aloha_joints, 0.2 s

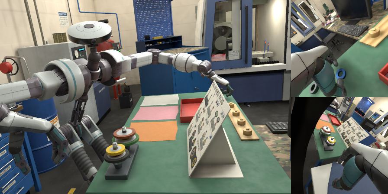R joints -10 94 52 80 127 -92 -74, 583 -656 226, 0 -1 -100, 32 95 -1, 58, tips 21 18 154, 30 97 155, 6 97 155. L joints 109 92 -89 97 72 -42 26, 659 691 13, 4 1 -100, -98 -21 -4, 29, tips 24 -24 133, 25 -92 135, 9 -54 93. Torso joints 384. Base. Camera 1184 -946 546, -57 77 -28, 82 57 -11
[1.896, 1.607, -1.561, 1.701, 1.260, -0.727, 0.457, 0.24, 0.024, -0.024, 0.133, 0.025, -0.092, 0.135, 0.009, -0.054, 0.093, -0.171, 1.647, 0.908, 1.400, 2.219, -1.609, -1.286, 0.49, 0.021, 0.018, 0.154, 0.030, 0.097, 0.155, 0.006, 0.097, 0.155, 0.384, 0.000, 0.000, 0.000]

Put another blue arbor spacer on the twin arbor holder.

[1.888, 1.603, -1.564, 1.698, 1.255, -0.717, 0.463, 0.24, 0.024, -0.024, 0.133, 0.024, -0.092, 0.135, 0.009, -0.054, 0.094, -0.171, 1.647, 0.908, 1.400, 2.219, -1.609, -1.286, 0.49, 0.022, 0.018, 0.154, 0.030, 0.097, 0.155, 0.006, 0.097, 0.155, 0.384, 0.000, 0.000, 0.000]
